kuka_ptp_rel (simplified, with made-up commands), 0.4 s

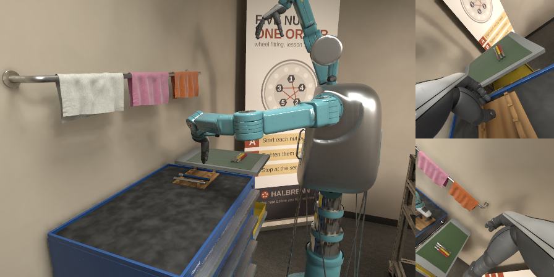R joints 162 7 -87 47 -70 115 -135, 338 -78 1595, 0 0 -100, 100 0 0, 96, tips 15 -12 123, 21 106 124, 4 106 125. L joints 87 53 -89 82 113 -58 -48, 527 246 1043, 0 0 -100, -36 93 0, 21, tips 15 -29 125, 22 -64 125, 4 -65 125. Torso joints 390. Base. Camera -27 1288 1439, 44 -86 -24, -89 -46 -1

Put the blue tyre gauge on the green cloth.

L: PTP_REL {A1 -2.39, A2 -3.83, A3 4.28, A4 -18.29, A5 6.66, A6 -14.89, A7 -24.82}
L: GRIP(20.4)
